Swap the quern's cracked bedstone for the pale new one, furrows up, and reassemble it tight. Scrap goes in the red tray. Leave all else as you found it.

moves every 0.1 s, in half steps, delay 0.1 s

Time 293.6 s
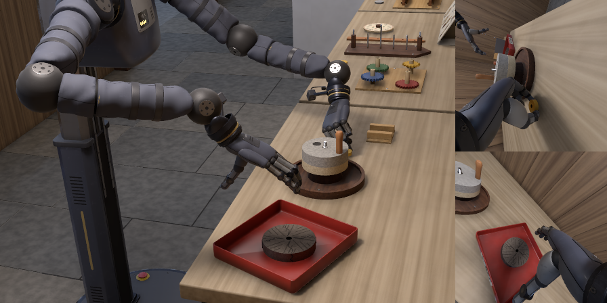C526 R507676565500600499600500490096t515471613i521622614m504623615r487623611l471619591e406609554 L568710671540587470560500580012t515471624i515433625m507456567r490460559l479460553e501650743

L499470502m500500497r500499498l500499498
L499456502
L499442502
L500424500t501483495m500499498r500499499l500499499
L498412496500502500500
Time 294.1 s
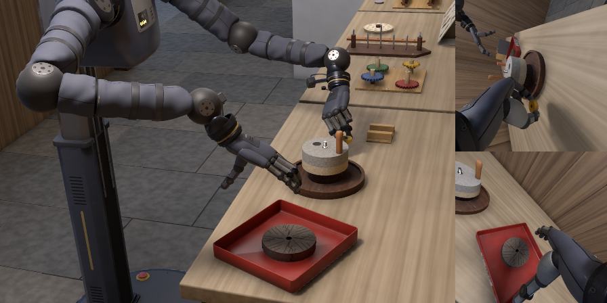C526 R507676565500600499600500490096t515471613i521622614m504623615r487623611l471619591e406609554 L568696672540587470560500580012t515471624i515433625m507456563r490459557l478459551e502648749

L490410482
L479420462500500500500r499498499
L466450442
L458476425
L454496417
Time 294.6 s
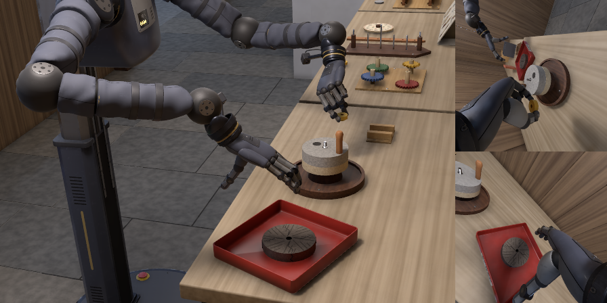C526 R507676565500600499600500490096t515471613i521622614m504623615r487623611l471619591e406609554 L561679659540587470560500580012t515471624i515433625m507455562r490457555l478458551e504646746

L454504417
L457508427
L464506438
L473504454
L484502470
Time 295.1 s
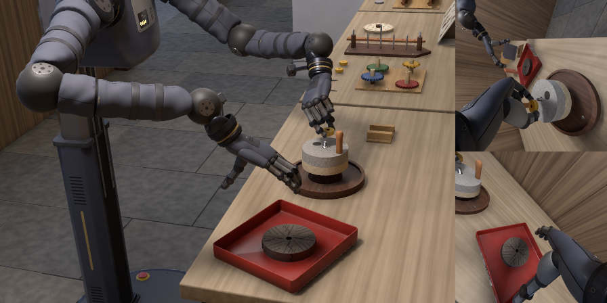C526 R507676565500600499600500490096t515471613i521622614m504623615r487623611l471619591e406609554 L550680641540587470560500580012t515471624i515433625m507455562r490457555l478458551e502648735

L492500487
hold
hold
hold
L500498500
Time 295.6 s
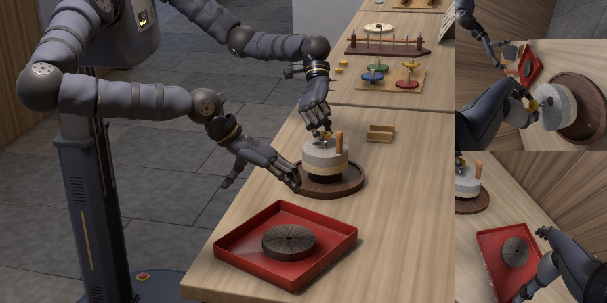C526 R507676565500600499600500490096t515471613i521622614m504623615r487623611l471619591e406609554 L549680639540587470560500580012t515471624i515433625m507455562r490457555l478458551e502648734

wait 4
L500506500
L500512500
L497514501
L499514502
L500514500
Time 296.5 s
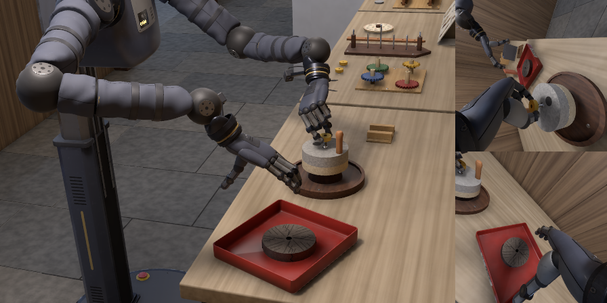C526 R507676565500600499600500490096t515471613i521622614m504623615r487623611l471619591e406609554 L549683639540587470561500580012t515471624i515433625m507455562r490457555l478458551e501648734

L500512500
hold
L500502500
hold
hold
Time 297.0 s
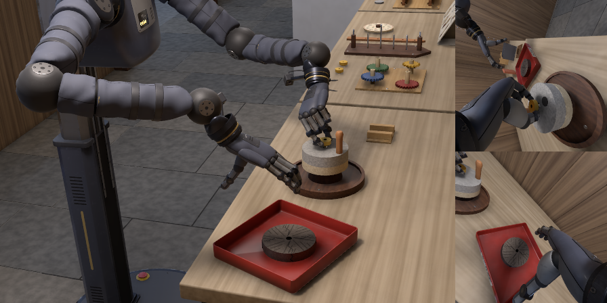C526 R507676565500600499600500490096t515471613i521622614m504623615r487623611l471619591e406609554 L549685639540587470561500580014t515472624i515433625m507455562r490457555l478458551e501649733

Lt500487496i502514496
Lt500496499i501505499
Lt500501500i500499500
Lt500502500i500498500
Lt500502500i500497500
hold
L501500503498500499500i500499500
L504500519492500490500t500502500m500501505r500501502l500501501
L505500537486500481500m500502507r500502506l501502505
L489502543482500476500m500501507l501502505
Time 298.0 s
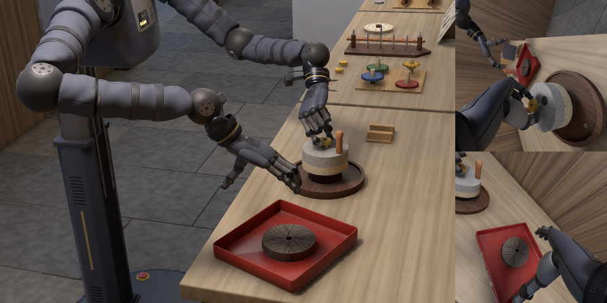C526 R507676564500600500600500490096t515471613i521622614m504623615r487623611l471619591e406609554 L550685641544583466561500580020t515475624i514425626m507456565r490458557l478459551e499652739

L470502535481500474500i501508499m500500504r500501504
L454504496481500474500i501511499r500500502l500500502
L454504453483500479500i500504499m500500502r500500502l500500502
L484504444490500486500i500500501m500500502r500500502
L521502457i500498500m500500502r500501503l501500502
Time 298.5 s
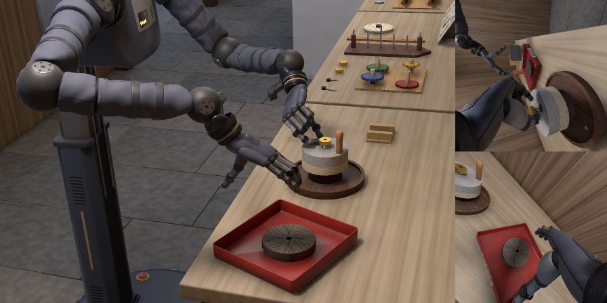C526 R507676565500600499600500490096t515471613i521622614m504623615r487623611l471619591e406609554 L542685639560565454561500580017t515476624i515431625m507457571r490459563l478460557e489661744

L542500465m500500502r500500502
L548500467t494493500r500500502
R503504495 L550500500t494487499r500500501l500500501
L543498540t496487499
L510498554t500496499
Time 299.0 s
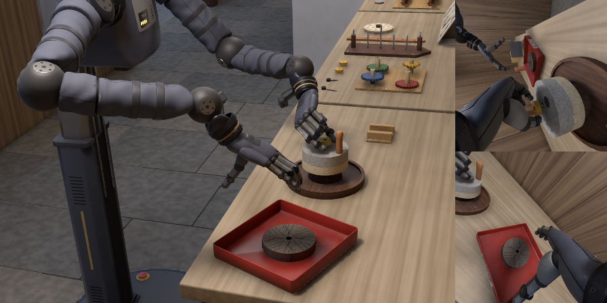C526 R507676564500600500600500490096t515471613i521622614m504623615r487623611l471619591e406609554 L553685636561564454560499580019t514477624i515429625m507457573r490459566l478461559e494656741

R497494508 L474496547t501501500m500500501
L460500543i501505500
L458502535i502512499
R503500502 L456504495i501513499
L456504450t500501500i500504499
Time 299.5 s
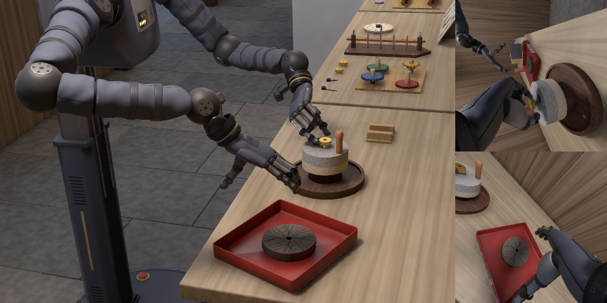C526 R507676565500600499600500490096t515471613i521622614m504623615r487623611l471619591e406609554 L546685646561564454560500580018t515476624i515430625m507457574r490459566l478461559e489660750

R499502497 L488500442i499499500
L522500455
R498500499 L540500464
L547500469t495492499
R503504495 L550498500t493486499e517486485
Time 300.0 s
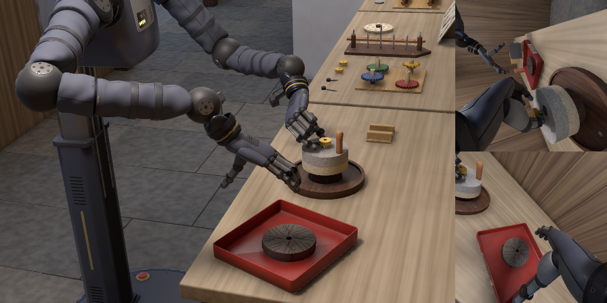C526 R507675566500600499600500490096t515471613i521622614m504623615r487623611l471619591e406609554 L548685635562564455560499580029t519487625i515430625m507457574r490459566l478461559e493657739

L543498540t496487499
L510498554t499496500
R498494506 L475496548t501501500
L460500543t502503500
L456502534i502511499
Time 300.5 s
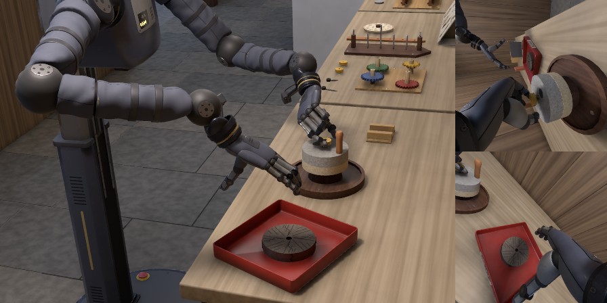C526 R507676564500600500599500490096t515471613i521622614m504623615r487623611l471619591e405609554 L550685642561564453561500579022t514475624i513420626m507457574r490459566l478461559e491659747

R502500504 L456504495i503513499
L457504453i501505500
R499502497 L488500442i500500501
L522500455i499498500
L540500464t498498500
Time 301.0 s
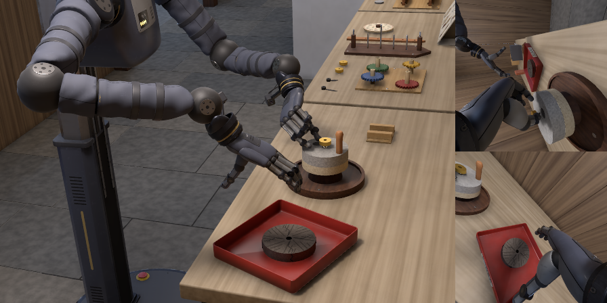C526 R507676565500600499600500490096t515471613i521622614m504623615r487623611l471619591e406609554 L543685637561565454560499580023t518481625i515431626m507457574r490459566l478461559e490660743

L547500469t494492500
R502504494 L550500500t493487499
L543498540t496487498
L510496554t499496499
R499494509 L474496547t501501500
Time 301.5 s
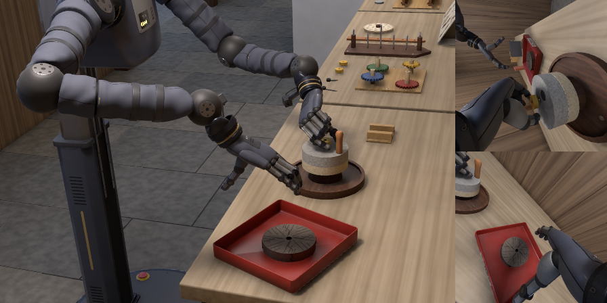C526 R507676564500600500600500490096t515471613i521622614m504623615r487623611l471619591e405609554 L555685639561564454560499580016t513474624i515429625m507457574r490459566l478461559e494657743

L457502544
L456504534i502511499
R503500502 L457504496t501501500i502513499
L458502451i501504500
R498502496 L488500442i500499500
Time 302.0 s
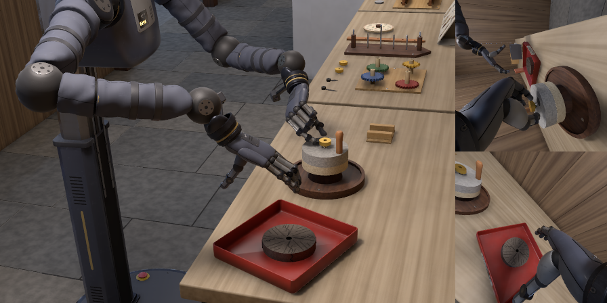C526 R507676565500600499600500490096t515471613i521622614m504623615r487623611l471619591e406609554 L543685643561564454561500580017t515476624i515432625m507457574r490459566l478461559e489661747

L522500455
L539500466t498498500
R504500501 L545500468t494493500
R503504495 L550500500t493487499
L546498540t495487499
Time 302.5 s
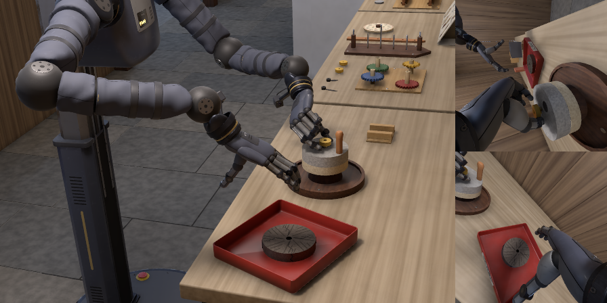C526 R507675565500600499600500490096t515471613i521622614m504623615r487623611l471619591e406609554 L550685634561564454560500580024t516482625i515430625m507457574r490459566l478461559e494657739

L510498554t499495499
R498494506 L474496547t501501500e477518542
L458502542
L456502534i502512499
R503500502 L457502496i502513499
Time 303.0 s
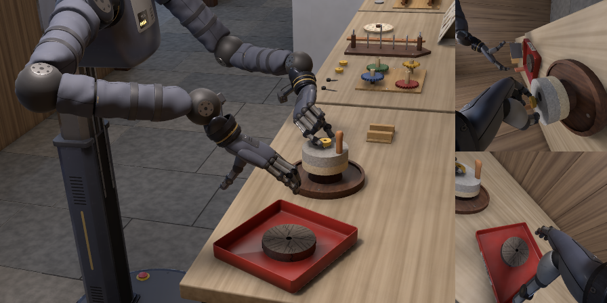C526 R506676564500600500599500490096t515471613i521622614m504623615r487623611l471619591e405609554 L548685645561564454561500580020t514476624i515425626m507457574r490459566l478461559e490660750

L459504454i500504500
R499502497 L488502442i499499500
L521500454
L538498465t499498500
L545500468t495492499i500499500
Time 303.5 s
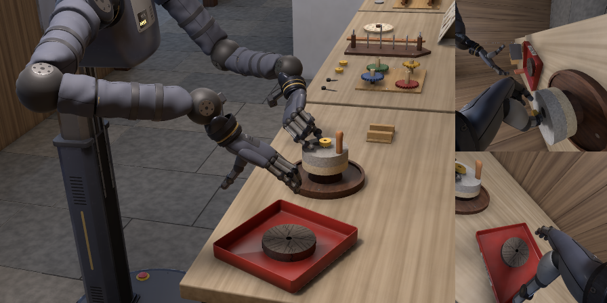C526 R507676565500600499600500490096t515471613i521622614m504623615r487623611l471619591e406609554 L545685636562565455560499580027t520486625i515430625m507457574r490459566l478461559e491659741

L550500500t494487499
R500504493 L546498540t496486498
L511498555t499495499
R498494506 L474496547t501501500
L458500542i501505500
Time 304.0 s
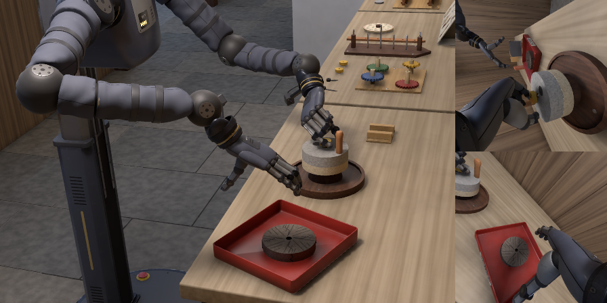C526 R507676564500600500599500490096t515471613i521622614m504623615r487623611l471619591e405609554 L553685640561564454561500580019t513473623i514422626m507457574r490459566l478461559e493658745

L460502539t501503501i502512499
R502500504 L478502526i502513499
Li501505499
R499502497 L498502499i500499500
R498500496 L498500496
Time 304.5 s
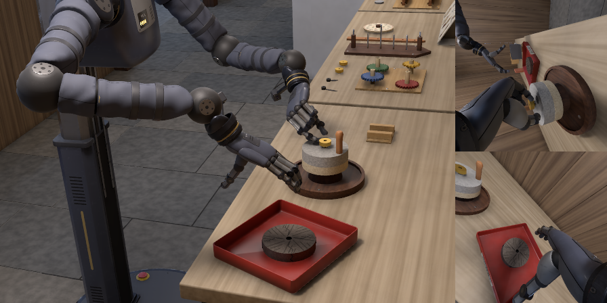C526 R507676565500600499600500490096t515471613i521622614m504623615r487623611l471619591e406609554 L547685647561564454560500580017t515477625i516432625m507457574r490459566l478461559e489660752

hold
hold
hold
hold
L479502470
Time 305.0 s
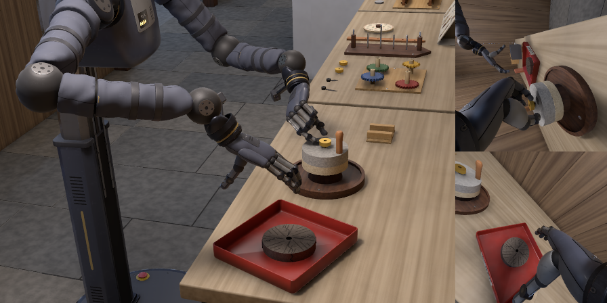C526 R507676565500600499600500490096t515471613i521622614m504623615r487623611l471619591e406609554 L546685647561564454561500580018t515477625i516430625m507457574r490459566l478461559e489660751

L463502440
L485500442
L522500459
L542500465
L548502467t494492499
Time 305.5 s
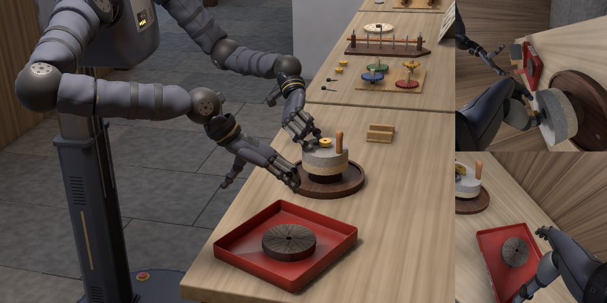C526 R506675565500600499600500490096t515471613i521622614m504623615r487623611l471619591e406609554 L545686636562565455560499580027t521486625i515430625m507457574r490459566l478461559e491659741

L552500501t493486498
L545498541t496486498
L510496557t500496499
L473496549t501501500e477518542
L458502542t502503501
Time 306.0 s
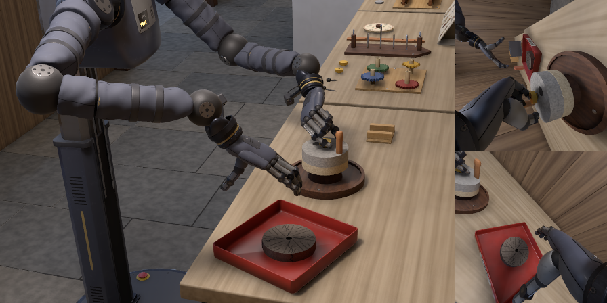C526 R507676564500600500599500490096t515471613i521622614m504623615r487623611l471619591e405609554 L553685641561564454561500579020t514474623i514421626m507457574r490459566l478461559e493658745

R501500503 L458502535i501512499
L458502494i501513499
R502500501 L458504451i500504499
R499500497 L486502441i500499500
L521500457
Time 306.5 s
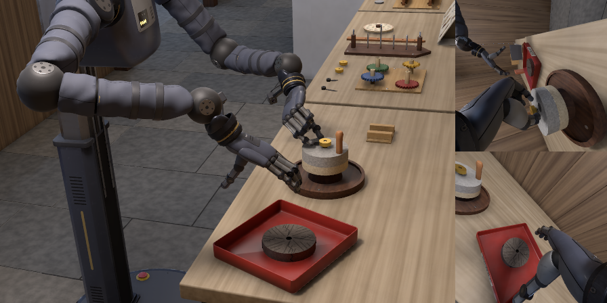C526 R507676565500600499600500490096t515471613i521622614m504623615r487623611l471619591e406609554 L542686639561564454561500580017t515476624i515432625m507457574r490459566l478461559e488661745

L540498464
L545500468t494493499
R503504495 L549500499t493487498
L546498540t495487498
L511498555t499495499
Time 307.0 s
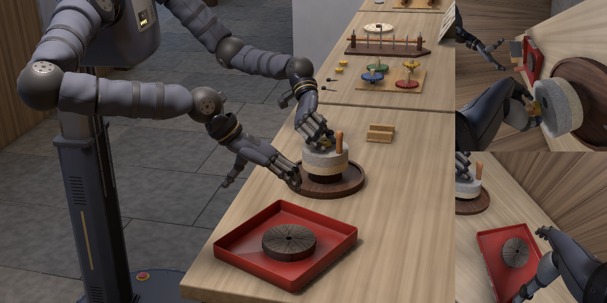C526 R507676564500600500600500490096t515471613i521622614m504623615r487623611l471619591e406609554 L553686636561565454560500580018t514477624i515430625m507457574r490459566l478461559e494656741

R497496508 L473496549t501501500
L457502544t502503501
L456502534i502512499
R503500502 L458502494i502513499
L458504451i500504499
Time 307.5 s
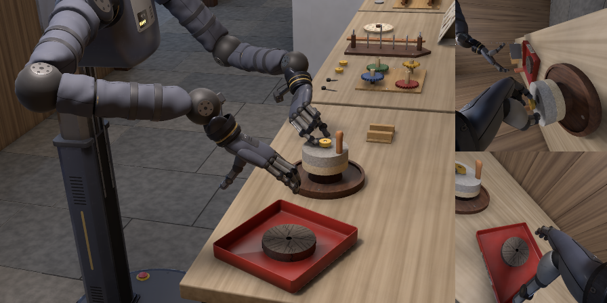C526 R507676565500600499600500490096t515471613i521622614m504623615r487623611l471619591e406609554 L546685646561564454560500580018t515477624i515430625m507457574r490459566l478461559e489660750

R501500496 L488502442i499499500
L521500457
L539498466
L545500468t495492499i500499500
R502504497 L550500500t493487499
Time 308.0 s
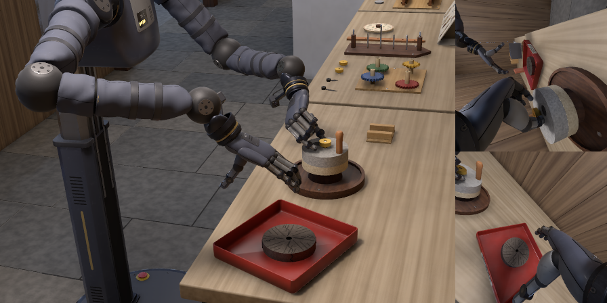C526 R507675566500600499600500490096t515471613i521622614m504623615r487623611l471619591e406609554 L548686635562564455560499580028t519487625i515430625m507457574r490459566l478461559e492657739

L546498540t495486498
L510498554t499495499
L474496547t501501500
L458500542t502503501i501505500e472522543
R501498503 L456502534i502512499
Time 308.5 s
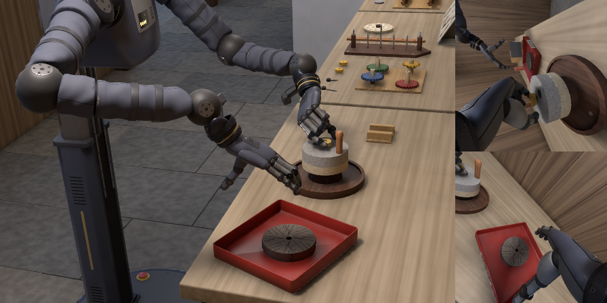C526 R507676564500600500599500490096t515471613i521622614m504623615r487623611l471619591e405609554 L550685642561564453561500579021t514474624i513419626m507457574r490459566l478461559e491659748

R503500502 L456504495t501502500i502513499
L458504451i500504499
R499502497 L488502442i500499500
L521500457
L538498465
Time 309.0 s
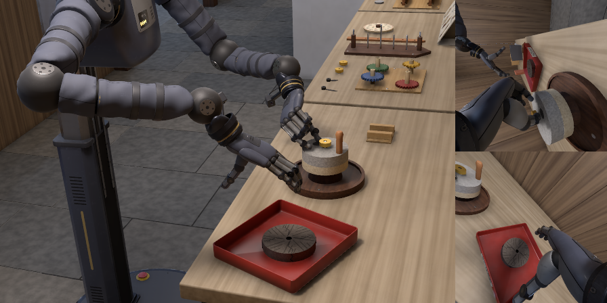C526 R507676565500600499600500490096t515471613i521622614m504623615r487623611l471619591e406609554 L543686637561565454560499580023t518482625i515431625m507457574r490459566l478461559e490660743

L547500469t495492500
R503504495 L552502498t493487499
L546500540t495486499
L511498555t499495499
R497494508 L473494549t501501500
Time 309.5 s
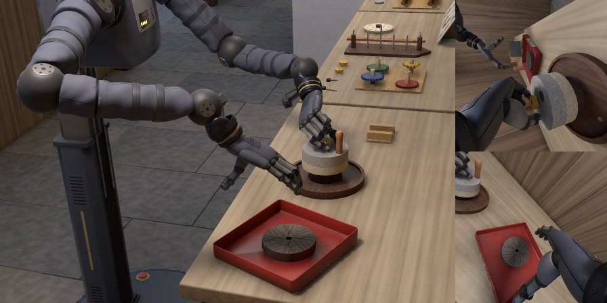C526 R507677564500600500600500490096t515471613i521622614m504623615r487623611l471619591e405609554 L555686639561564454560499580017t513474624i515428625m507457574r490459566l478461559e494657743

L457500544
L458502535i501511499
R503500502 L458502494i501513499
L458502451i500504499
R501502496 L488502442i500499500
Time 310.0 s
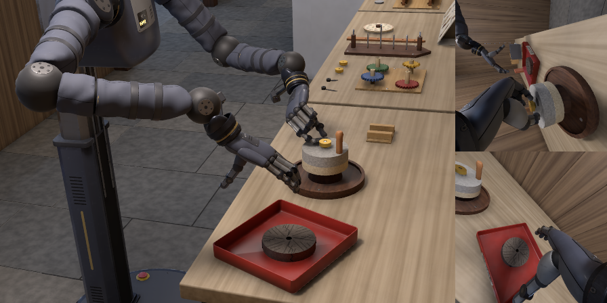C526 R507676565500600499600500490096t515471613i521622614m504623615r487623611l471619591e406609554 L543686643561564454561500580017t514476624i515432625m507457574r490459566l478461559e488661747

L517502459500498500500
L527500484498486496500
L526504498494476491500e472518489
R502502497 L522504503492472490500t494493499
L517504504494472491500t495494499
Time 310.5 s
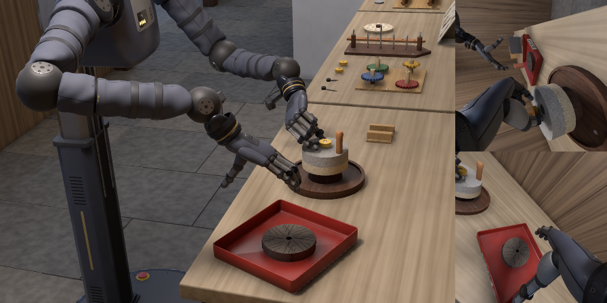C526 R507675565500600499600500490096t515471613i521622614m504623615r487623611l471619591e406609554 L547686638569561461549499587021t517480625i515430625m507457574r490459566l478461559e485663742

L507500504497482493500t497495499
L501498506498492496500t498496500
Lt499497500
hold
Lt501499500
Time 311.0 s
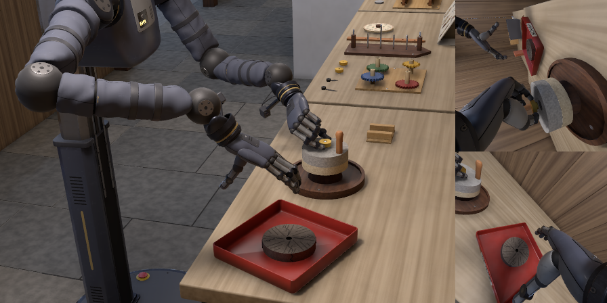C526 R507676565500600499600500490096t515471613i521622614m504623615r487623611l471619591e405609554 L549686639575557468539500592016t513474624i515430625m507457574r490459566l478461559e481666741

R500502500 Lt501500500
Lt502500500
Lt502501500
hold
Lt501501500
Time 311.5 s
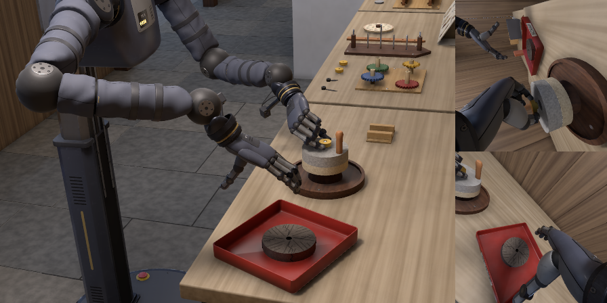C526 R507676565500600499600500490096t515471613i521622614m504623615r487623611l471619591e406609554 L549686639575557468539500592017t515475624i515430625m507457574r490459566l478461559e481666741

Lt500496500i500503500
Li500504500
Lt500496500i500504500
Lt500499500i500501500
Lt502481494i503518494m500500498r500500499l501500499
Lt504463484i506536484m500500497r500500497l501500497
Lt507452473i509546473m500500497
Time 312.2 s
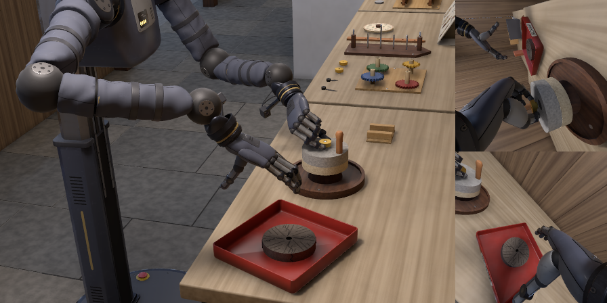C526 R507676565500600499600500490096t515471613i521622614m504623615r487623611l471619591e406609554 L549687639575557468539500592012t515472624i516433625m507457573r490459565l479461559e481666741

Lt506454474m500500497r500500497
Lt506454474i509546473m500500497r500500497l501500498
Li510546472m500500497l501500498
Lt506456475i510547472m500500497r500500497l500500498
L497498498500504500500m500500497l500500498
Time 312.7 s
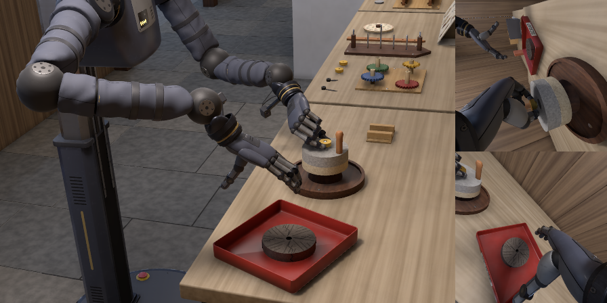C526 R507676565500600499600500490096t515471613i521622614m504623615r487623611l471619591e406609554 L549687639576557468539500592010t515469623i515432625m507457568r490460561l479460555e481666741

L498498499500516500500m500500497r500499497l500500498
L500498500500530500500
L499498502500536500500m500499498r500499498l500499498
L501500503499538502500
L502500501499538502500
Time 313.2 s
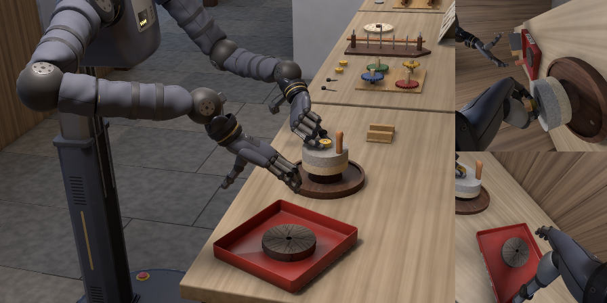C526 R507676565500600499600500490096t515471613i521622614m504623615r487623611l471619591e406609554 L549687639567557453558499582010t516469623i515432625m507456564r490459557l479460552e492658747

L499500502500538500500i510548472m500499498r500499499l500499499
L500500500500540500500
L498500499499540502500t504458476i510549471r499499499
L497500501499540502500
L498500499502540501500
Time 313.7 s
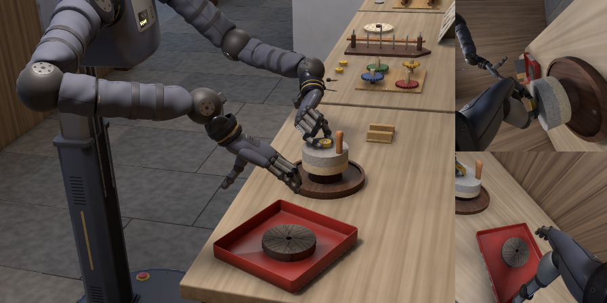C526 R507676565500600499600500490096t515471613i521622614m504623615r487623611l471619591e406609554 L550687640547557433582500557010t517468623i515430625m507455562r490458556l478459551e499652743

L501498496500538500500
L502500494499536502500
L500500493499524502500
hold
L499498483t504461477i508544476r500499500
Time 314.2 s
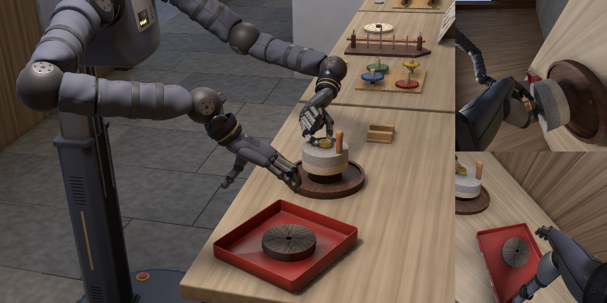C526 R507676565500600499600500490096t515471613i521622614m504623615r487623611l471619591e406609554 L550687642527557422594500533004t518464622i516434623m507455562r489458556l478459551e504646735

hold
R499502494 L501502496
L499502494500500500500
L499502490
Lt502469482i507539479m500500501
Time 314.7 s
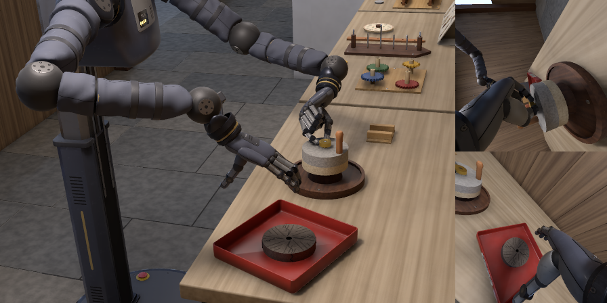C526 R507675565500600499600500490096t515471613i521622614m504623615r487623611l471619591e405609554 L549687643526557422595500532000t518460621i516436624m507455562r490457556l478459551e504646736

Lt502474485i506535483l500500501
Lt501476488i505532485r500500501
Lt499487495i503521492m500501504r500501502l501501502
Lt497505501i500502499m500502508r500501504l501502505
R505504496 Lt496516502i498491501m499500508r500501506l501502507
Lt496518503i498489502m499500506r500501504
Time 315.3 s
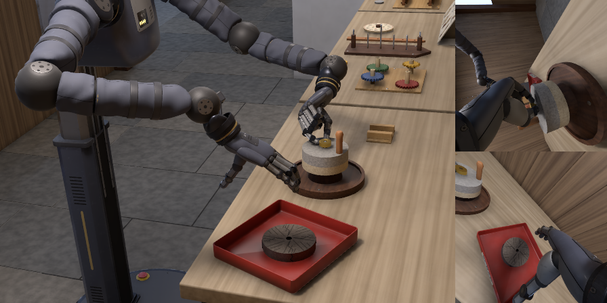C526 R506675565500600499600500490096t515471613i521622614m504623615r487623611l471619591e406609554 L549687642526557422595500532001t518463622i517438624m507457569r490458560l478460555e504646736

R502502497 L505502492t496518503i498489502m500500504l500500504
Lt499506501i500496501m500500502r500500502
Lt500500499i500500499m500500501r500500502
R499498504 Lt500497499m500500501r500500502l501500500
Lt500498500i500501500
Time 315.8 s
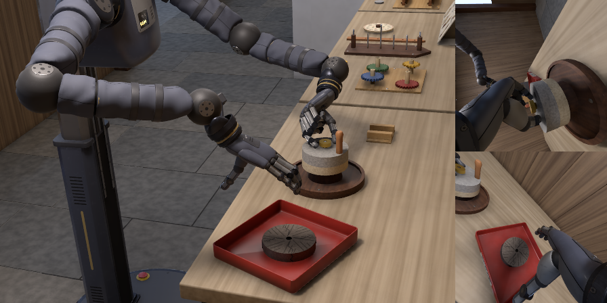C526 R507676565500600499600500490096t515471613i521622614m504623615r487623611l471619591e406609554 L550687641526557422595500532023t515480624i515427625m506456574r490459564l478461560e504646735

Lr500501501
Li500501500
Lr500501501
hold
hold
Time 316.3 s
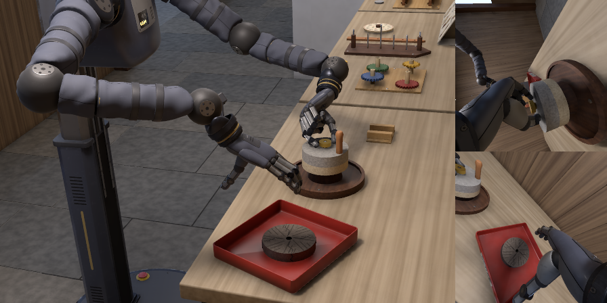C526 R507676565500600499600500490096t515471613i521622614m504623615r487623611l471619591e406609554 L550687641526557422595500532021t515478625i515428625m506456574r490460566l479461559e504646735

hold
R498500499
hold
hold
L494490506t500506500i500494500
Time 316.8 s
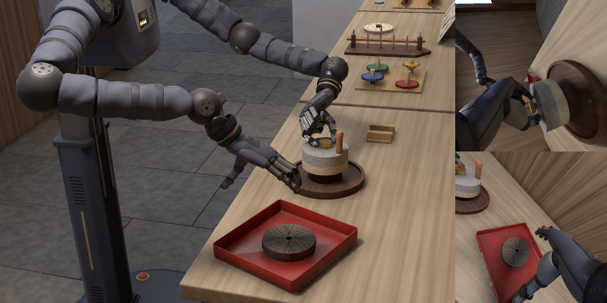C526 R507676565500600499600500490096t515471613i521622614m504623615r487623611l471619591e406609554 L550687641526557422595500532021t515478625i515428625m506456574r490460566l479461559e504646735

L488480514t500512500i500487500
L490474529502498501500
L495470540506496502500
L510456547513490506500
L521442552519484510500
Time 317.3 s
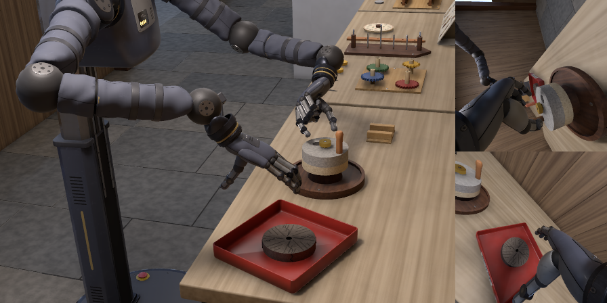C526 R507676565500600499600500490096t515471613i521622614m504623615r487623611l471619591e406609554 L549679650528562427593500536039t515490625i515416625m506456574r490460566l479461559e504646746

L526434555523482513500t500501500
L528434556523480513500
L528438552523480513500e527452535
L524444547521484512500
L517456535516488508500
